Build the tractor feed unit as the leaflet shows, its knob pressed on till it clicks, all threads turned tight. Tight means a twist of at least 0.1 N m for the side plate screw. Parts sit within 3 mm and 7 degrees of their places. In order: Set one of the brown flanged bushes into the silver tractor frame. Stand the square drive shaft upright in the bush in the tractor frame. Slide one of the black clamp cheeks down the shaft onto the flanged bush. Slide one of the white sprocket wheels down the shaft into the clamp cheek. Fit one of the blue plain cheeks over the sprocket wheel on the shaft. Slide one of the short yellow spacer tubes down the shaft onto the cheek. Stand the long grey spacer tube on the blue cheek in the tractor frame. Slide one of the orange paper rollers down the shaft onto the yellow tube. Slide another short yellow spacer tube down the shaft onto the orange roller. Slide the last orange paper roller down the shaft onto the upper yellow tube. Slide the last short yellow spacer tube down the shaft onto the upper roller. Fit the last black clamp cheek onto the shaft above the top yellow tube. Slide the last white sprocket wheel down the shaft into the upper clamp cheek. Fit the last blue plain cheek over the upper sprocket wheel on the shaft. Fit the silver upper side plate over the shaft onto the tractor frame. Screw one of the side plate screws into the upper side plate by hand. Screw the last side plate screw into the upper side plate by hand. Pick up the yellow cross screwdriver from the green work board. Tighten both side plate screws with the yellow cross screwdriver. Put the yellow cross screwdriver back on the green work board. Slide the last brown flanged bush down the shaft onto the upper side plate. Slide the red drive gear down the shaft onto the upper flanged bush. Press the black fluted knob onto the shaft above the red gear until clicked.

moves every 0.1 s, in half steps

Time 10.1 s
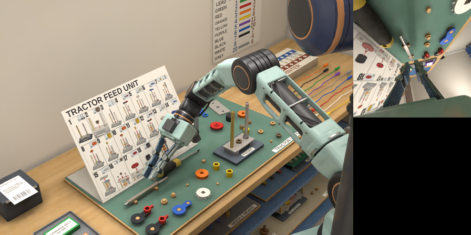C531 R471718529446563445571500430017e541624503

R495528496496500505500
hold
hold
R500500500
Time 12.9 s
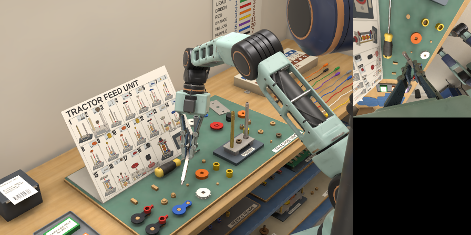C531 R503704542491594468598502478009e539606491

R588470540551448490500
R586472542551448496500
R587472544552448501500
R585474546551448504500
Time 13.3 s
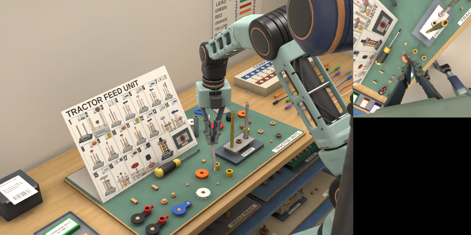C531 R521698551498600505598501517009e546588477

R583476549549450510500
R583476551547452516500
R571480548539458518500
R561484547530464517500
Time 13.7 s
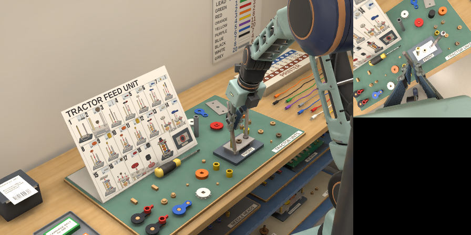C531 R538694561480592533587501549009e566576470

R555490547527468516500e580494519
R548494556527470516500e574506532
R538502561524472517500e570518546
R518510559519476514500
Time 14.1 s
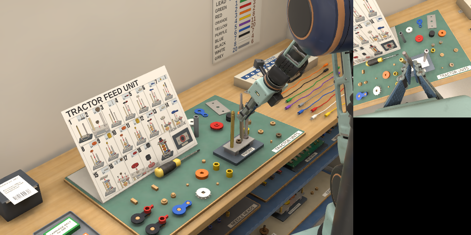C531 R548694573462582542574500567009e582577477

R496514543514484510500
R489510522508492507500
R496504507
hold
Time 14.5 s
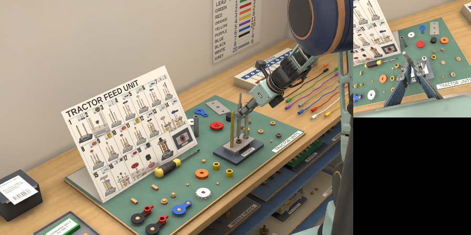C531 R546696578456579544571500571009e588581483

hold
R501506498
R503512497
R502512499
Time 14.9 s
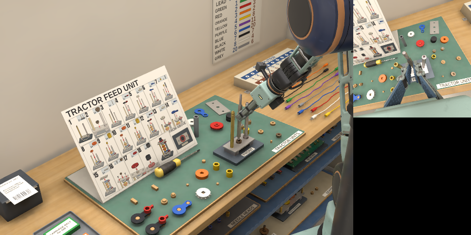C531 R547697577457579544571500571009e589582484

R500506500
R498504499
R498504499
hold
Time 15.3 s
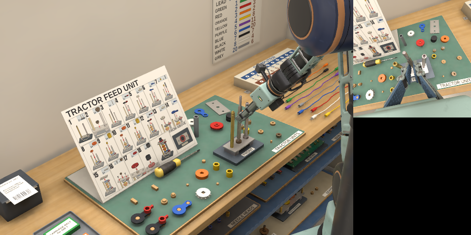C531 R547698577456579544571500571009e589582485

hold
hold
R500504500
R500508500
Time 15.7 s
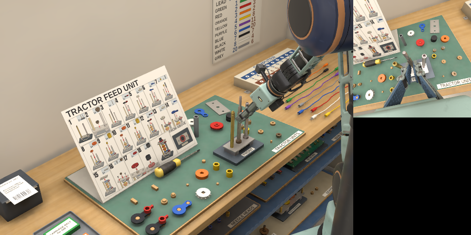C531 R547699577457579544571500571009e589583485

R500510500
R500508500
hold
hold
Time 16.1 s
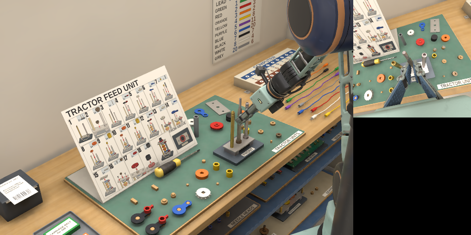C531 R547700577456579544571500571009e590583486

hold
R500500500500500500511
hold
hold
hold
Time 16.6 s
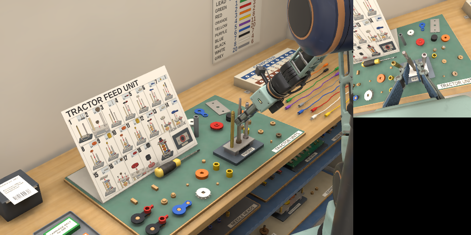C531 R547700577456579544571500571020e590583486

hold
hold
hold
hold
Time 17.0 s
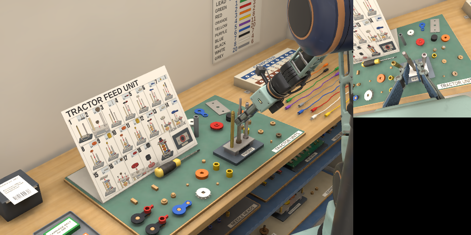C531 R547700577456579544571500571020e590583486

hold
hold
hold
hold
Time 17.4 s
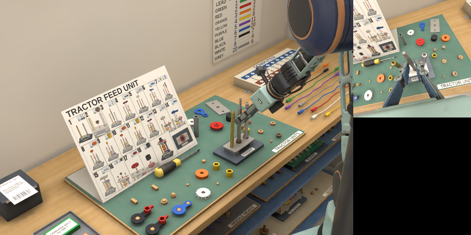C531 R547700577456579544571500571020e590583486

hold
hold
hold
R515498484492500491500
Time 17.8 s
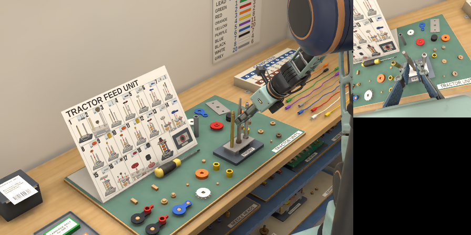C531 R547700577456579544571500571020e590583486

R530494469484500485515
R531480465479500479500
R527472471479500479500
R502474471484506483500
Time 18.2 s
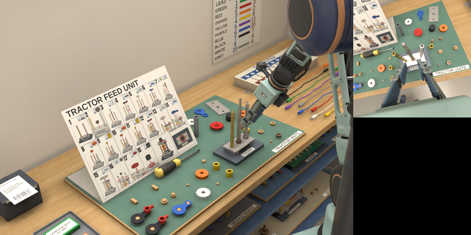C531 R552697571467589532570500571035e580579480

R476484468490512491500
R443496454493522494500
R424506440492534491500
R413512433490540491500
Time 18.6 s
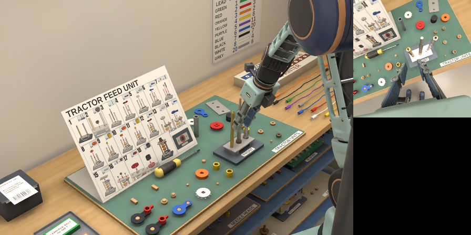C531 R542695561478592531581500558035e569576471

R412514430490544493500
R416518432487548494500e406512450
R411518428485552496500
R408520429485554496500
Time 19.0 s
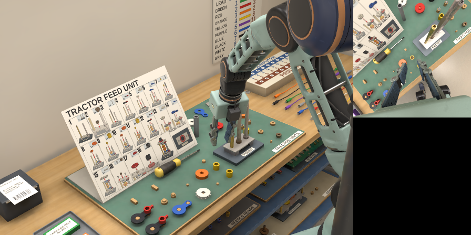C531 R523699546492596528596500527035e550578460

R409522427485556496500
R411524428484556497500
R409524427485558502500
R411526428484556504500
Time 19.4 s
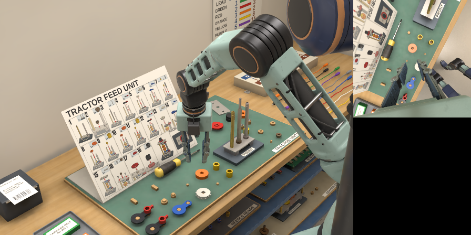C531 R503703531503598518599500485035e533586452

R411526428486554504500
R412528430486550506500e449542477
R412532430488548507500
R411538432490546507500
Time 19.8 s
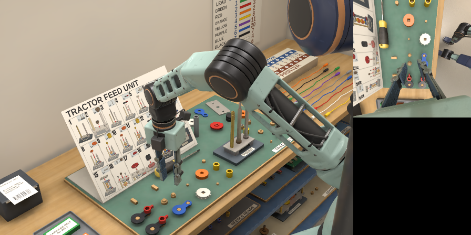C531 R484710515504600506585500448035e521596446

R419540437491540508500
R437540450492530506500
R461536470496518505500
R481524486499510504500
